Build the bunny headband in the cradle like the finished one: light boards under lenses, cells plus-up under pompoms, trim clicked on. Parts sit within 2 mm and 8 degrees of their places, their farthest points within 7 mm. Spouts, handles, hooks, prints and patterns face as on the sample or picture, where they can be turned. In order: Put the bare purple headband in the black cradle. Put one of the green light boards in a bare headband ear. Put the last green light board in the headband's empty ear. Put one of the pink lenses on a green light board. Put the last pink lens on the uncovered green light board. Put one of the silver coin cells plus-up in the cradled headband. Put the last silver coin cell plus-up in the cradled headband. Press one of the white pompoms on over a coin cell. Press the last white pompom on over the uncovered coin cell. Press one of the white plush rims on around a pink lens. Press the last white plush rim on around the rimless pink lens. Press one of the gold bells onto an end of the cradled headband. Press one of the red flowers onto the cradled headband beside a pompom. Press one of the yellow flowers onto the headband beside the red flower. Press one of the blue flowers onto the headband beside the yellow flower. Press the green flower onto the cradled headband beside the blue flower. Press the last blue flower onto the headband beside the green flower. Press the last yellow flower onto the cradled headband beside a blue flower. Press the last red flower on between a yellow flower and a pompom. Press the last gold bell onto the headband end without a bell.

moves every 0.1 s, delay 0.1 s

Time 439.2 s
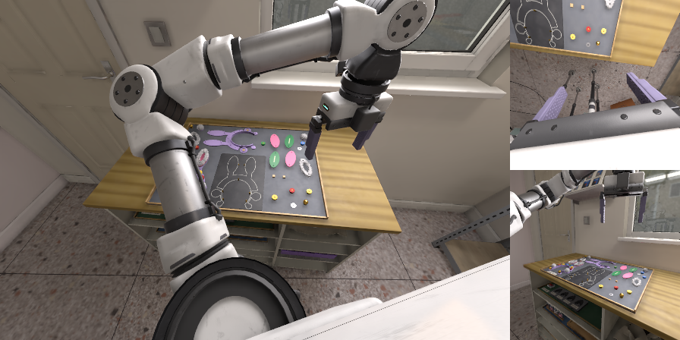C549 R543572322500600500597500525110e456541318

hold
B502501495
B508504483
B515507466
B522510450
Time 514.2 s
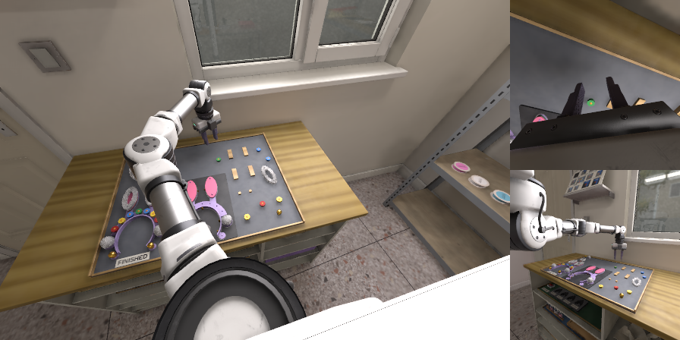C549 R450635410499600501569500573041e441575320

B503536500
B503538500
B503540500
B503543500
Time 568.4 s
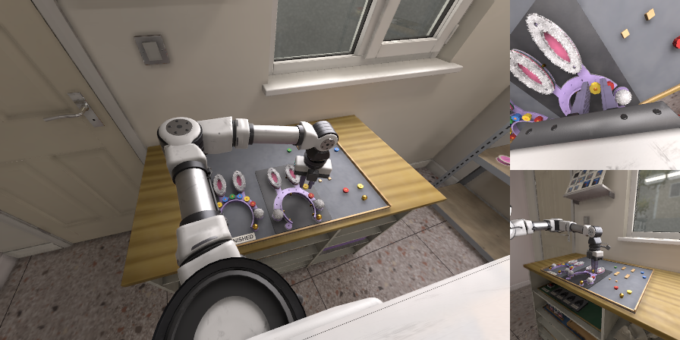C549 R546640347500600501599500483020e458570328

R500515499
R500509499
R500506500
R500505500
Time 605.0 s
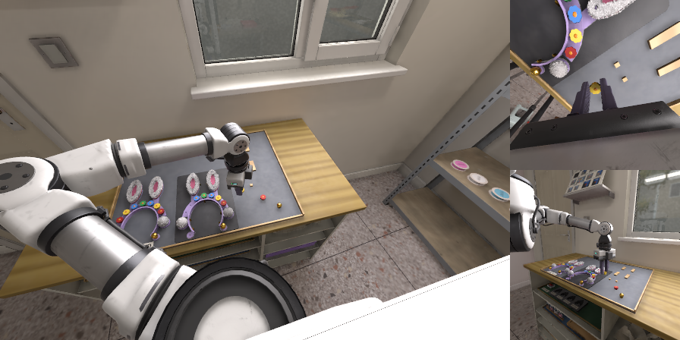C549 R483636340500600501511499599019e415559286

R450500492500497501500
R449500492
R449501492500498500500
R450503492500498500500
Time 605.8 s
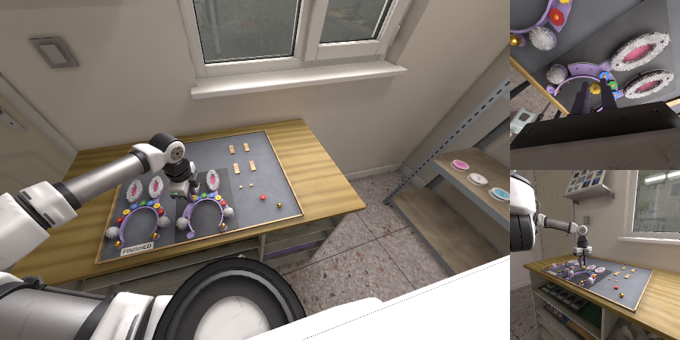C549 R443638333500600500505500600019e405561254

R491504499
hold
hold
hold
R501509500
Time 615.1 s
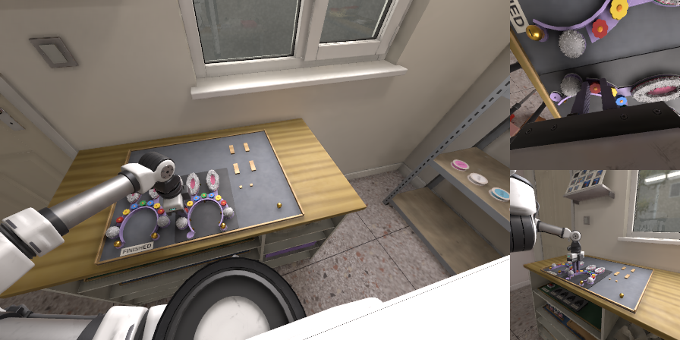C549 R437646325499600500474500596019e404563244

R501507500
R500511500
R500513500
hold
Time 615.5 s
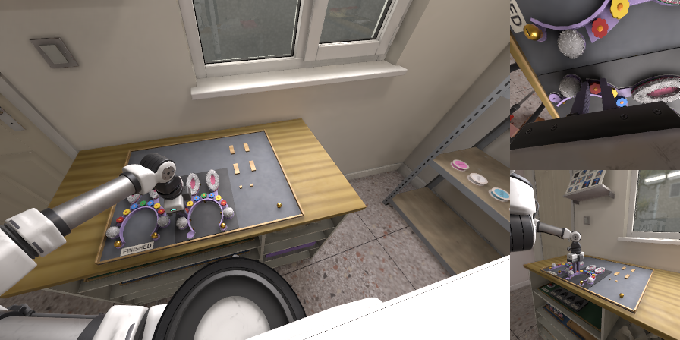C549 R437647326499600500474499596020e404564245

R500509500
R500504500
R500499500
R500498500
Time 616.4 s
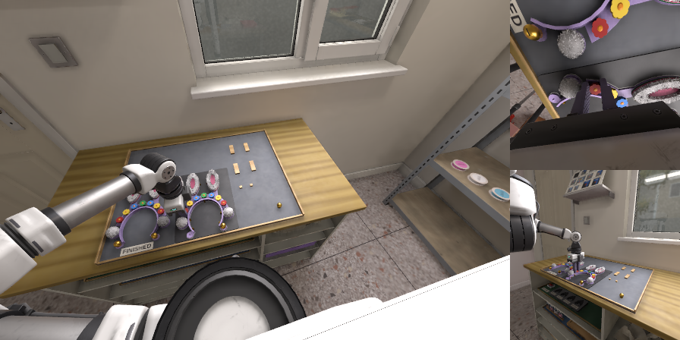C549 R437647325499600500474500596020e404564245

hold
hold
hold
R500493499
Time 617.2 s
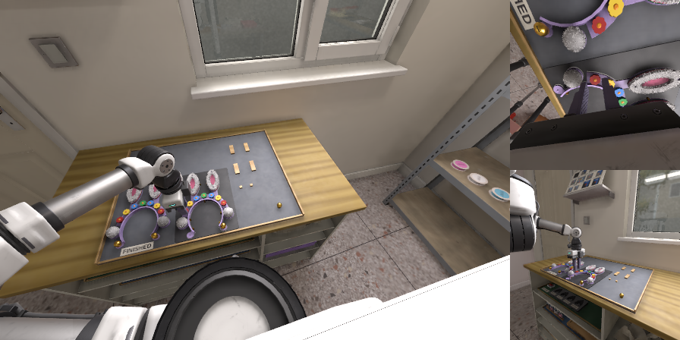C549 R440639326499600500474500597026e405561244

R550490505500503500500
R555499505500504500500
R557500505500504499500
R557500505500504499500
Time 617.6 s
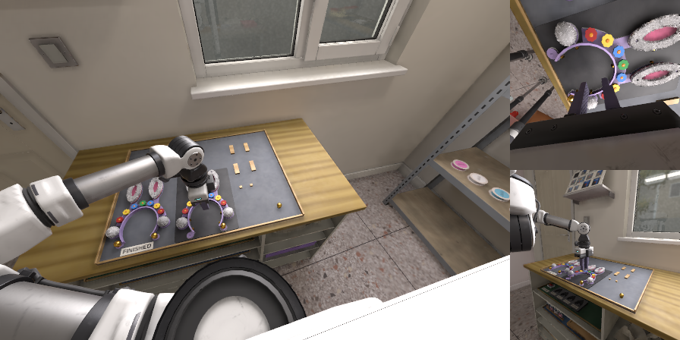C549 R460636327499600500479500598026e406556255

R557500505500504500500
R557500505500504500500
R557500505500504499500
R556500505500504499500
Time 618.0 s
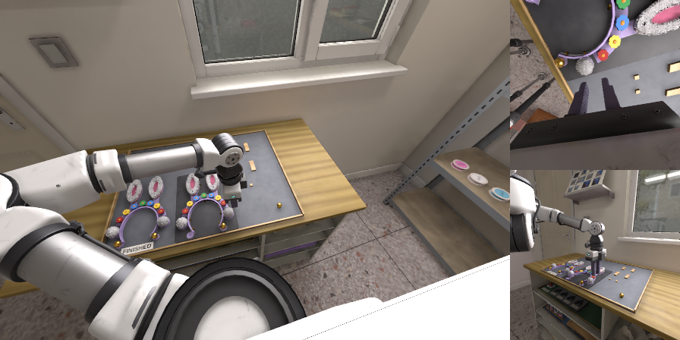C549 R484635329499600500484500599026e411555275

R556500505500504500500
R556503504500503500500
R556507504500503500500
R547511504500503499500
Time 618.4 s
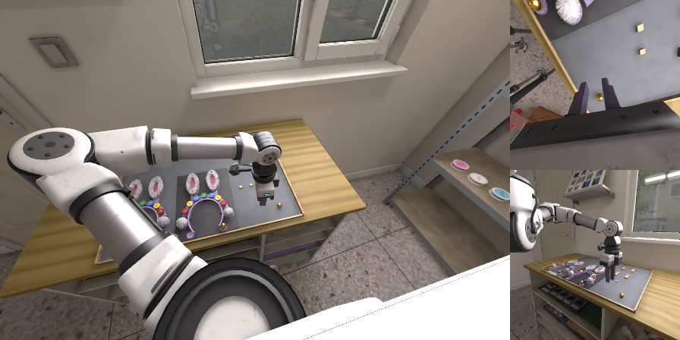C549 R507636331499600500489500599026e423555298

R534512503500503499500
R519509502
R508504500
hold
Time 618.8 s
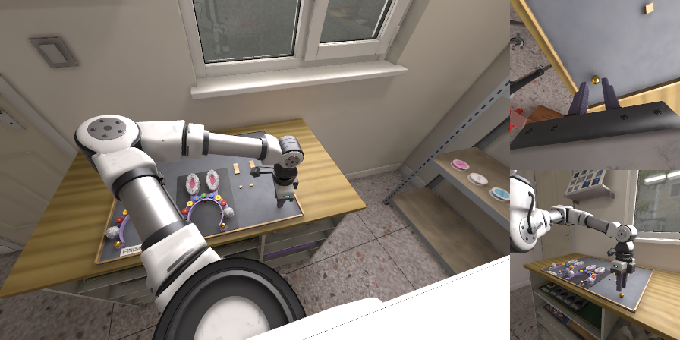C549 R520640332499600500493500600026e435558311

hold
R500507501
R500515501
R500517500
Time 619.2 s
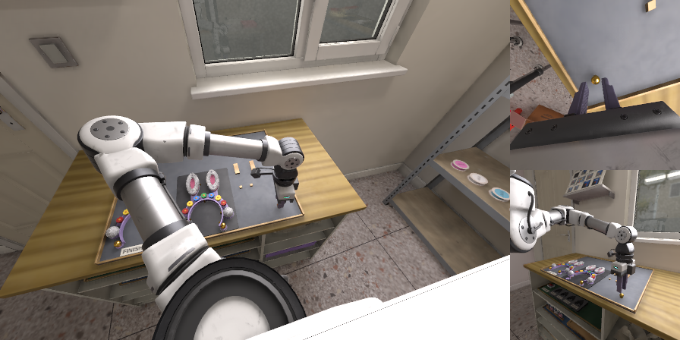C549 R520643332500600500493500600026e435560312

R500515500
R500511500
R500508500
hold
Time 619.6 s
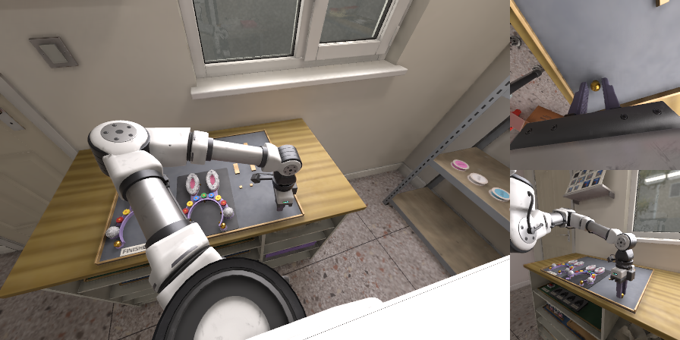C549 R520648332500600500493500600026e436562313

hold
hold
R500500500500500500474
hold
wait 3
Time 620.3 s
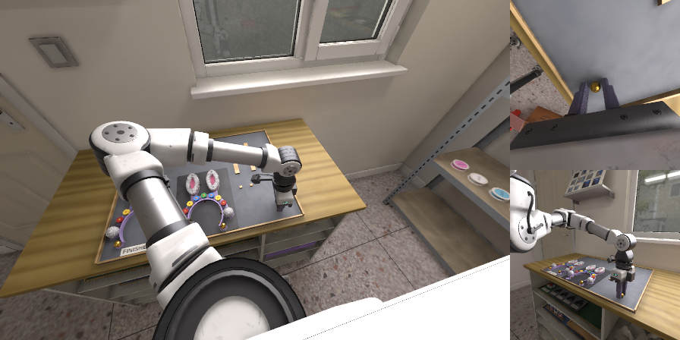C549 R520648332500600500493500600022e436563313

hold
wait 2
R500495500
R500487500
R495476499500498500500
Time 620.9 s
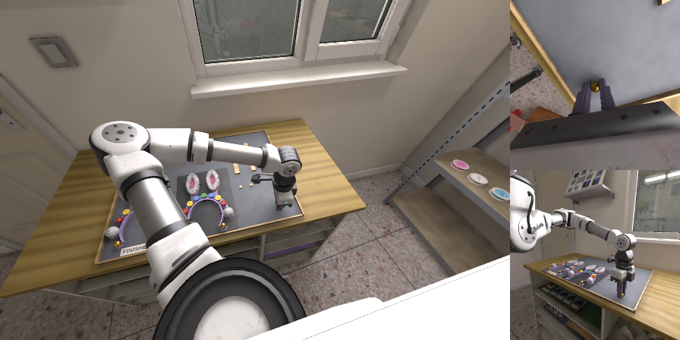C549 R520648332500600500493500600017e436562313

R486467496500495500500
R472470490500491500500
R459484485500487500500
R451496482500484500500
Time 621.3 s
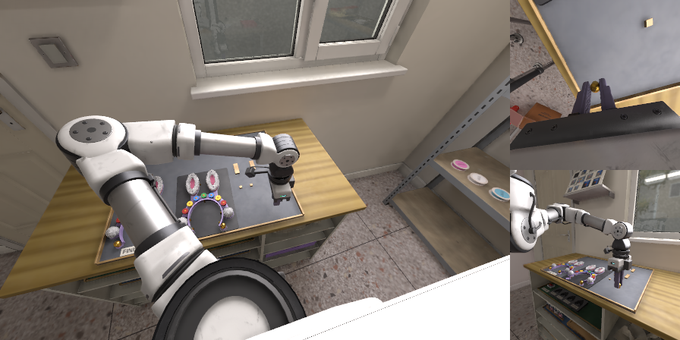C549 R512636329500600500483500599017e426554301

R448500481500483500500e464497444
R448501481500483500500e468499441
R448501481500483501500e473498439
R448500481500483501500
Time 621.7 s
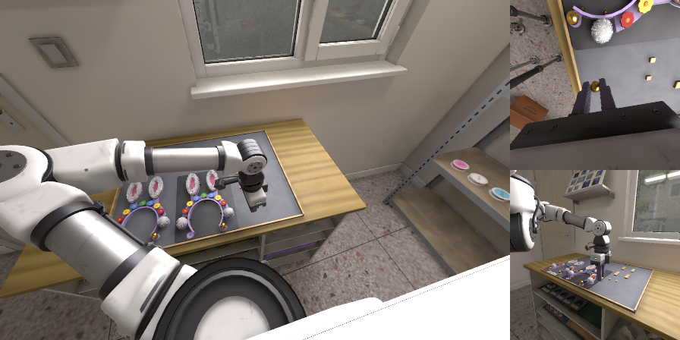C549 R493636322500600501463500593017e415554283

R448500481500483501500
R449500481499483500500
R449500481499483500500
R448501481500483500500
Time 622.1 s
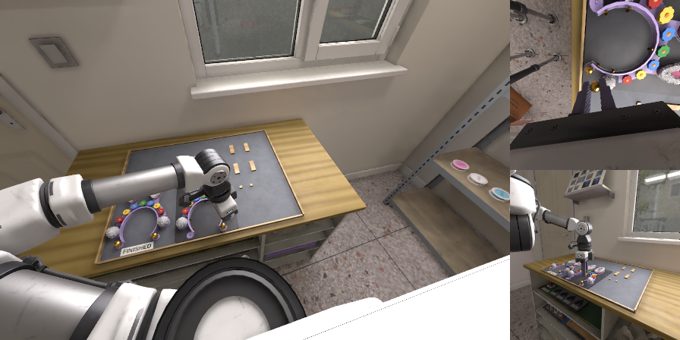C549 R472636315500600500441500581017e408553255

R448504481500483501500
R455506483500485501500
R465508487500489500500
R478506492500493500500
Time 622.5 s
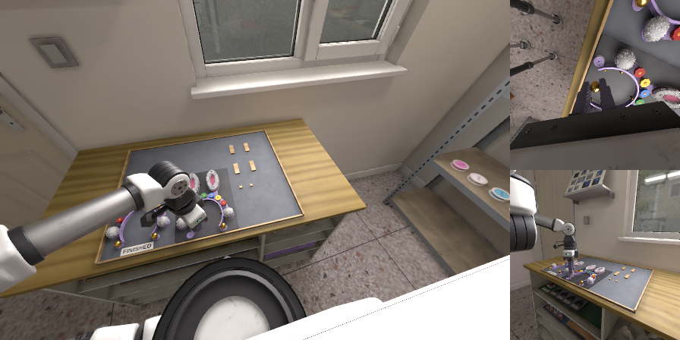C549 R451637307500600500424500565017e408553232

R490503496
hold
hold
hold
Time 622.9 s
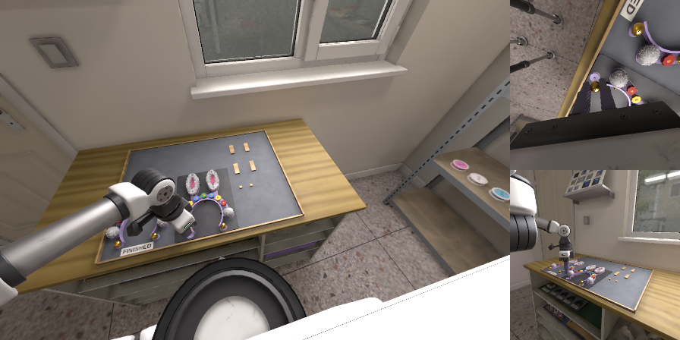C549 R445639305500600500420500560017e409554226

R501510500
R502519500499499500500
R502519500
R501511500500500500500
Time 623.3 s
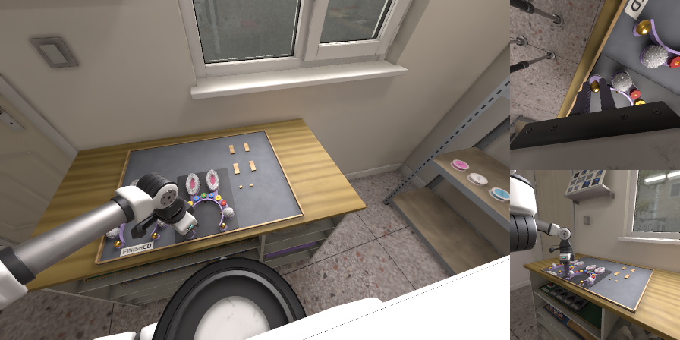C549 R446644305500600499419500559017e408555228

R500506500
R500505500
R500506500
R500508500
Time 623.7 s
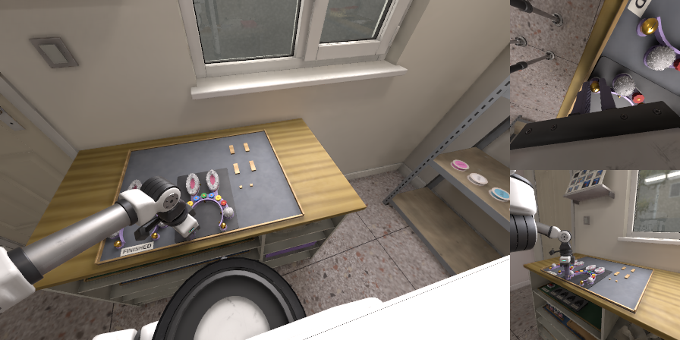C549 R446646305500600500420500560017e407557229

R500511500
R501513500
R501511500
R501507500
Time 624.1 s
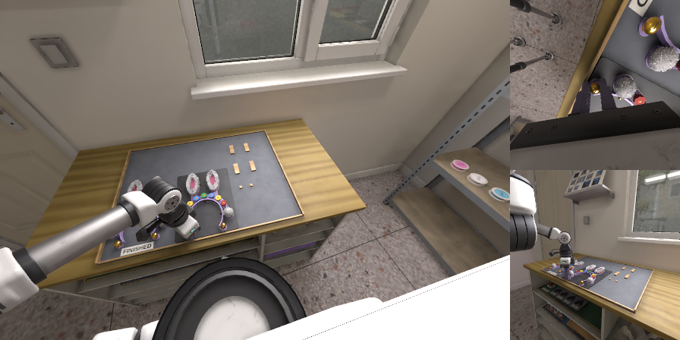C549 R445648305499600500420499560017e407558230

R501502500
R501496500
R501495500
hold
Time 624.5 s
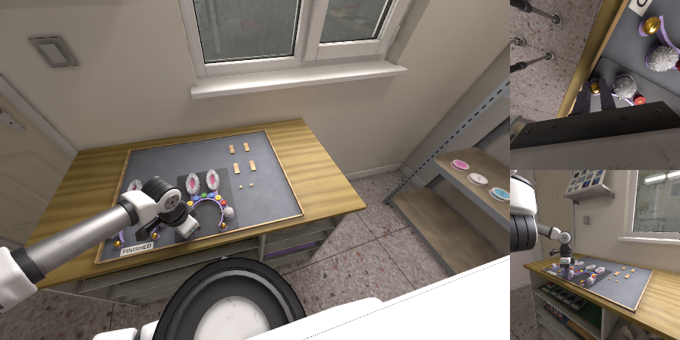C549 R446647305499600499420500559017e407558229

hold
hold
R501499500500500500510
R501499500500500500508
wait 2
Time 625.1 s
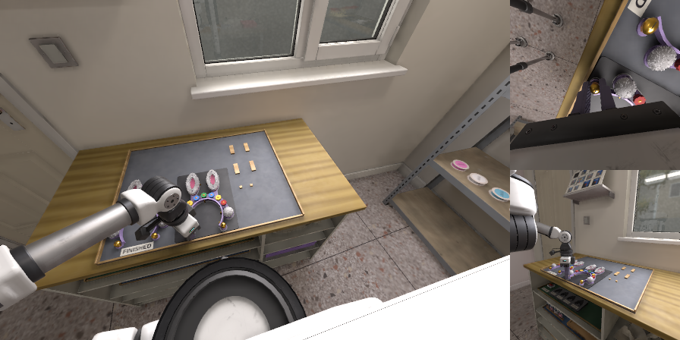C549 R446646305499600499420500559017e407557230

hold
hold
R499492500
R499478500
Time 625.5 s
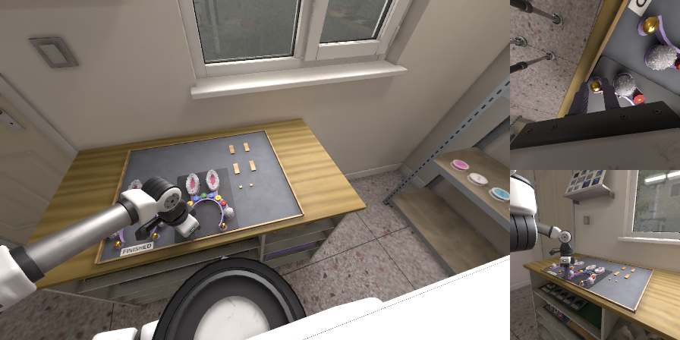C549 R446646305499600499420500560025e407557229

R500475499
R500486500
R500497500
hold
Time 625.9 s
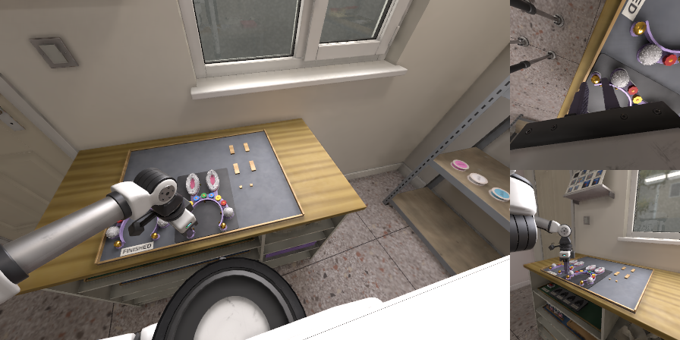C549 R446639305499600499420500560025e409553227

hold
R500492500500500500540
R500483503500500500540
R503473515500500500540e500494510
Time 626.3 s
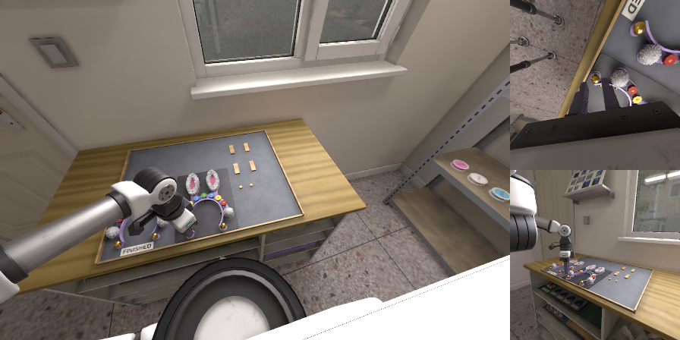C549 R446638305499600499420500560025e409552227

R507466528500500500540e493505522
R509463537500500500540e493503534
R510463539500500500540
R510463540500500500537e498496542
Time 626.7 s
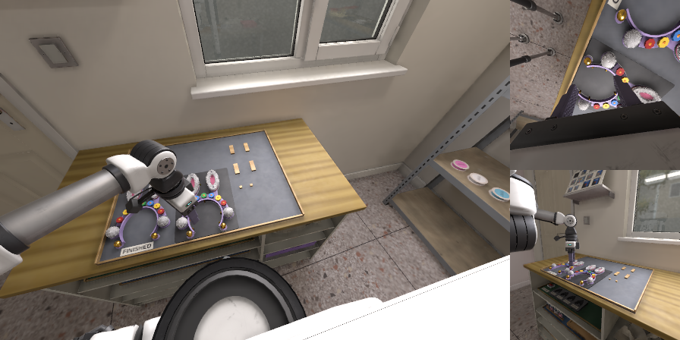C549 R449623317499600499420500560080e408550239

R510464538e498503541
R508471531e500501533
R505479523
R503489512500500500500
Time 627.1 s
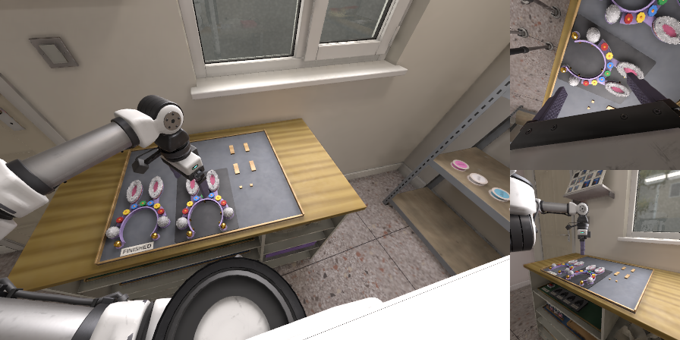C549 R453609331499600500420500560110e408550253

R501496504
hold
hold
hold
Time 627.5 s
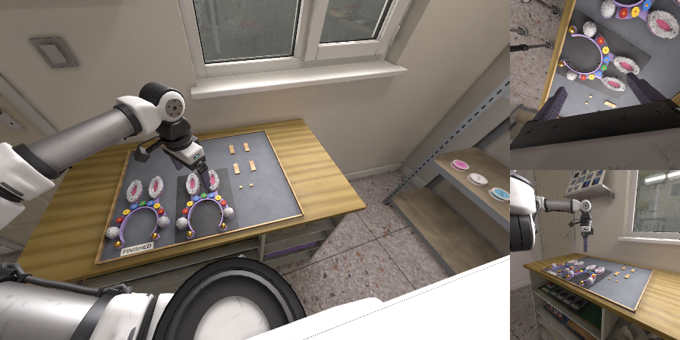C549 R453607333500600499420500560110e409549254

hold
hold
hold
hold
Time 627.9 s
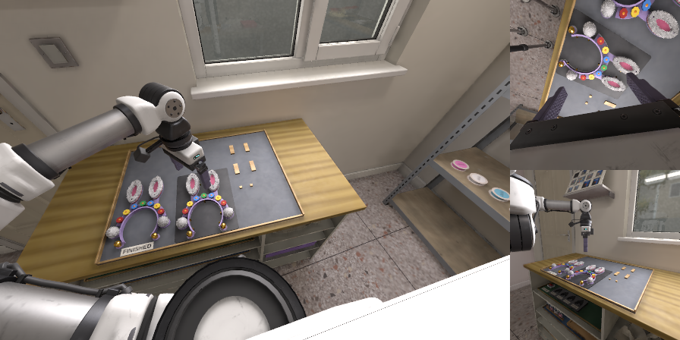C549 R453607333500600500420500560110e408549254

hold
hold
hold
hold
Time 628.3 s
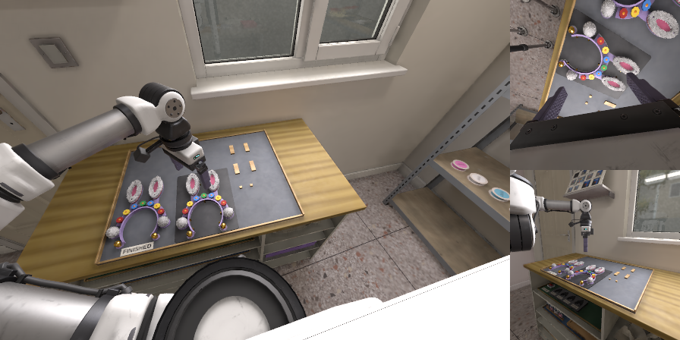C549 R453607333500600500420500560110e408549254

done
